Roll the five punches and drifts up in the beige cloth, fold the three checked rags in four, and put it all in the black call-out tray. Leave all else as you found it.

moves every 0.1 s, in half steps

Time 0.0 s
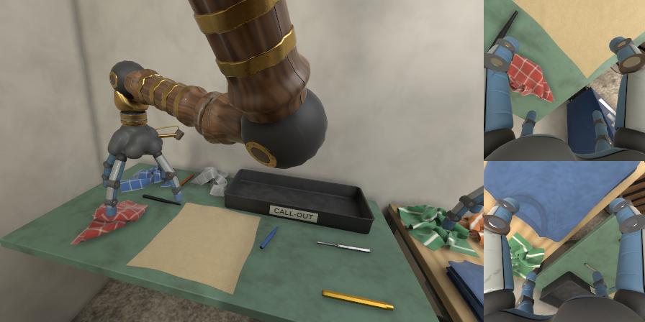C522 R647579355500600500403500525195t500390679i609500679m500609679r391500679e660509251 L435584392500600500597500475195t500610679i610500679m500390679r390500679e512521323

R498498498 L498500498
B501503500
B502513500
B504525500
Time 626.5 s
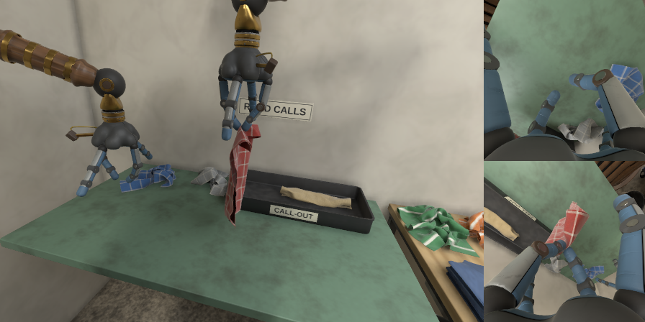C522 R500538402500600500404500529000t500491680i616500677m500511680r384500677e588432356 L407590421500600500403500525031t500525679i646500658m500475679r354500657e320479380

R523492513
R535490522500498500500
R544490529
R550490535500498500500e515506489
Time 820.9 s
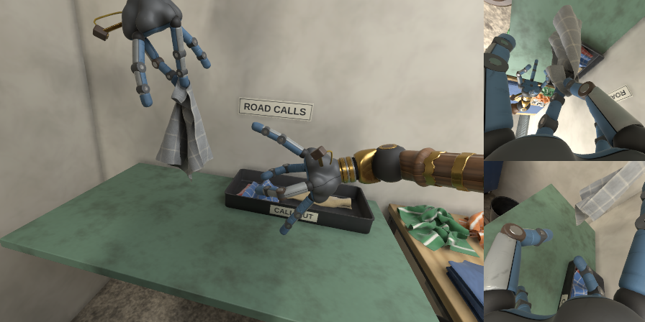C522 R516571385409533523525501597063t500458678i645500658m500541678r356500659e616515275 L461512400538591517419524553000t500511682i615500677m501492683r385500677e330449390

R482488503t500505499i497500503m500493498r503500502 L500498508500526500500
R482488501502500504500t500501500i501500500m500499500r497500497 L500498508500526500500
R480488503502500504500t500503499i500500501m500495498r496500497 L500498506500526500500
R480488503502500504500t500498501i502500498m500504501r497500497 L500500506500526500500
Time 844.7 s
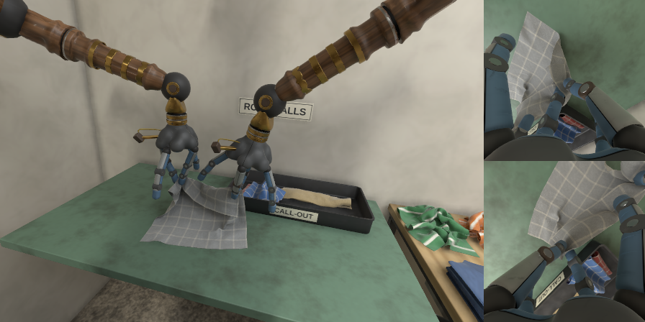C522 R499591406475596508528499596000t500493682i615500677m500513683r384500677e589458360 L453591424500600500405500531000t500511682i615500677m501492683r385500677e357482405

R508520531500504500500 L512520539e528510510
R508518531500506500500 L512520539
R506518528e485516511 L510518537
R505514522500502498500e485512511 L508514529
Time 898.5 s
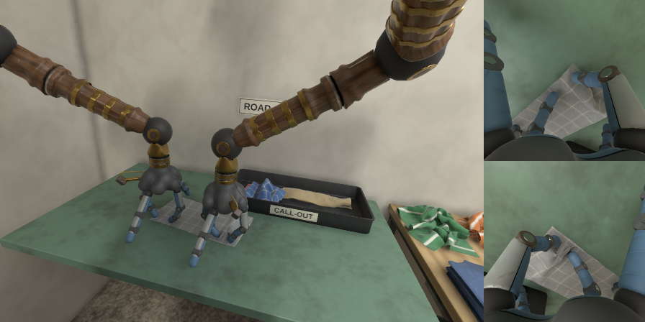C522 R492620393500600500410500544031t500476678i646500658m500526678r354500658e573491366 L441620413500600500407500536043t500533678i642500661m500470678r357500660e351499397

R508500494t500493501m500510502
R508500496t500492501m500510502
R506502496t500492501m500510502
R506502496t500494500m500511502
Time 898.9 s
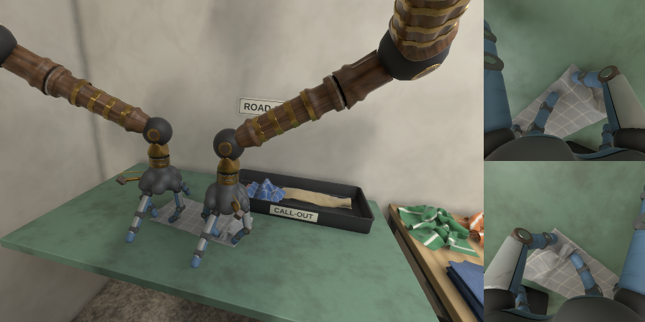C522 R493620393500600500410500544044t500469678i646500658m500532678r354500658e575491366 L441620413500600500407500536043t500533678i642500661m500470678r357500660e351499397

R508502494t500494501m500510502
Rm500509502
R504502496t500499500m500503501
Rt500505498i497500503m500493498r503500502
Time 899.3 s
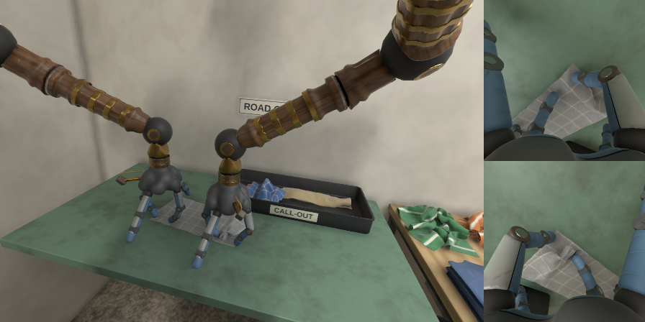C522 R494620392500600500410500544052t500465679i646500658m500537678r354500658e575491365 L441620413500600500407500536043t500533678i642500661m500471678r357500660e351499397

Rt500510496i493500506m500486495r507500506
Rt500511496i493500506m500485494r508500506
Rt500497502i502500498m500504502r497500497
Rt500498502i503500497m500503502r497500497
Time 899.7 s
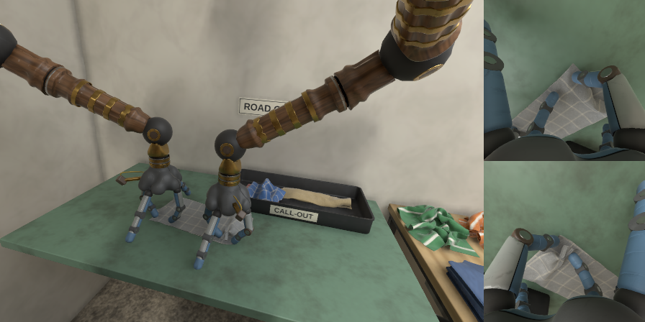C522 R494621392500600500410500544036t500472677i642500661m500528676r359500661e575491365 L441620413500600500407500536043t500533678i642500661m500470678r357500660e351499397

Rt500500501i497500502m500500501r504500503
Rt500502499i492500506m500497499
R500494498i494500505m500499500r506500505 L500496498t500501501i503500497r499500500
R500482498t500497501i501500500m500503502r499500499 L500486498t500502501i504500496m500496501r498500499
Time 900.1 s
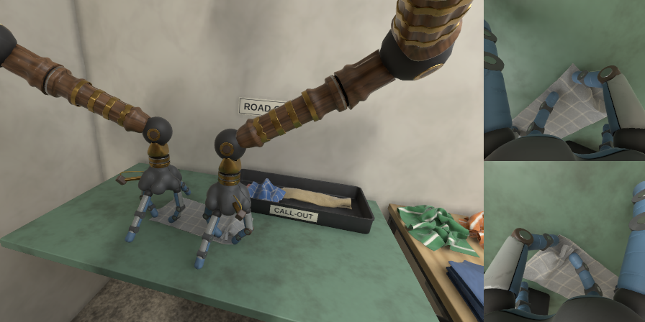C522 R494620392500600500410500544035t500473677i637500665m500527676r364500665e575491365 L441619413500600500407500536044t500533678i642500661m500470678r356500659e351498397

R502468498t500494502i507500494m500506503r492500494 L500470498t500504501i505500496m500494501r498500498
R502452498t500493502i508500493m500507503r491500493 L502452498m500493500r498500499
R498446500e508464504 L496444498
R490452503500498500500e497468510 L484444501
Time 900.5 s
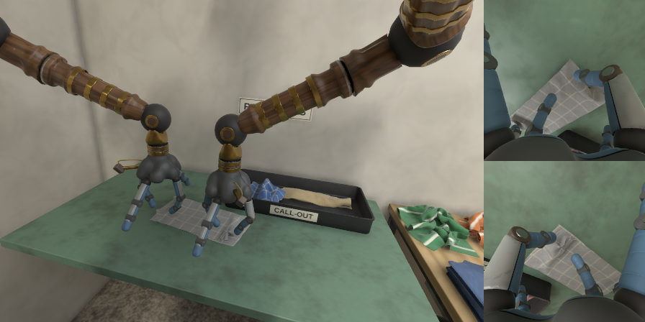C522 R494611392500600500410500544048t500466679i644500659m500533679r355500659e578485365 L440611413500600500407500536053t500537679i646500658m500464679r354500658e349493398

R481462511r499500499e487478513 L472450504
R473470519500496500500 L460460506
R467476522 L449468509
R463482522500498500500 L447472509
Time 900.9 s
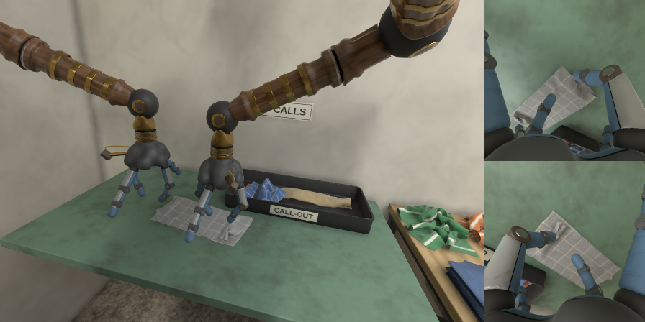C522 R487604397500600500409500542049t500465679i645500658m500534679r354500658e574481369 L430601415500600500407500536054t500537679i646500657m500463679r354500657e340485395

R463486524500498500500 L445474511e463468482
R464488526500496500500 L445474511e465466482
R464490526 L445476509e463470478
R462494526502498500500 L445478509e463472476
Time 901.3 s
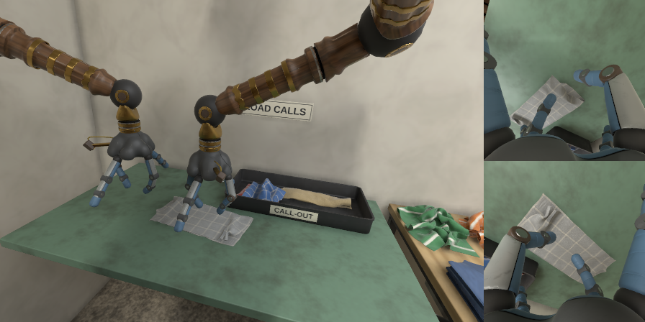C522 R478601403500600500408500540049t500465679i645500658m500534679r354500658e566481373 L418596418500600500407500536055t500537679i646500657m500463679r354500657e331478390

R458496528 L443478509e465470476
R456498530500498500500 L444480507
R456500532e451508517 L442482505
R456500534502498502500e449508517 L442482503
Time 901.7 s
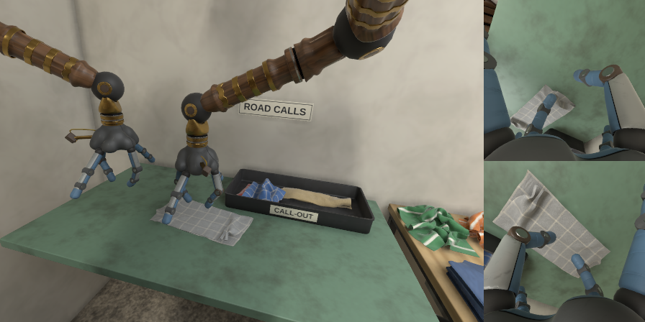C522 R470602410500600500408501539049t500465679i645500658m500534679r354500658e556482377 L406592420500600500407500536055t500537679i646500657m500463679r354500657e322471383

R454500533e449510515 L442484505
R454504533502498500500 L442486503
R454504533 L442486503
R454504533502498500500 L442486503
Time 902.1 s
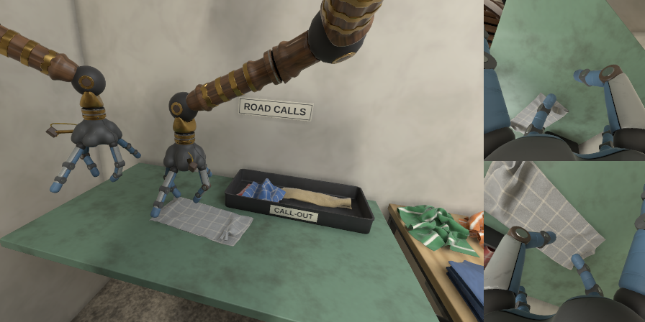C522 R458602419500600500407500538049t500465679i645500658m500534679r354500658e544485380 L391589421500600500407500536055t500537679i646500657m500463679r354500657e315466376

R458506532 L450490501
R469506522e454512507 L464494500
R481502511e472504504 L478494499
R494498504e488502501 L492496498
